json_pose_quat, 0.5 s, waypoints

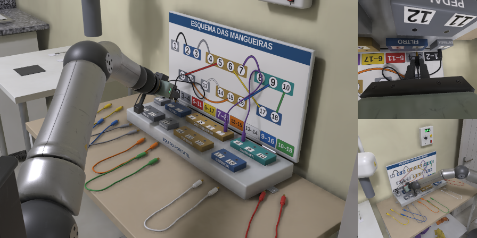R 875 -145 104, 70 -48 -52, 56 83 0, 11. Base. Camera -427 -232 639, 90 5 -43, 6 -100 1
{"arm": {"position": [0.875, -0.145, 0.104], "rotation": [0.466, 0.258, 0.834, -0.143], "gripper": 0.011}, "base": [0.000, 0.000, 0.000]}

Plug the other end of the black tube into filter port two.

{"arm": {"position": [0.875, -0.146, 0.085], "rotation": [0.465, 0.258, 0.834, -0.144], "gripper": 0.000}}
